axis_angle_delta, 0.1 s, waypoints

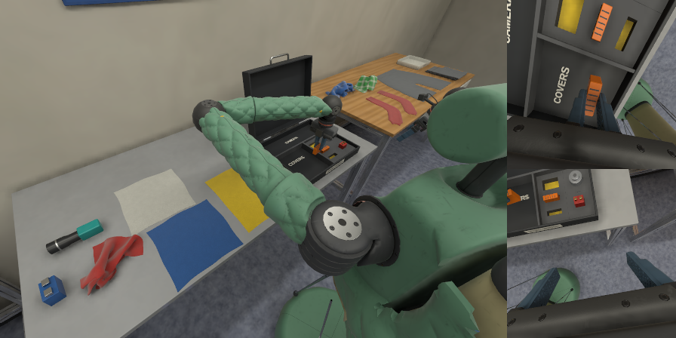R 520 -363 234, 36 21 -91, 50 -86 0, 110. L 629 -30 122, -1 0 -100, -83 -56 0, 17. Base. Camera -131 481 772, 70 -18 -69, -22 -98 4

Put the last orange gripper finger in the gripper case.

right position: 0.0 0.0 0.0; rotation: -0.01 0.04 -1.00 0.5
left position: 1.0 -5.4 -0.2; rotation: -0.28 -0.61 -0.74 0.5; gripper: 1.1
base: 0.0 0.0 0.0
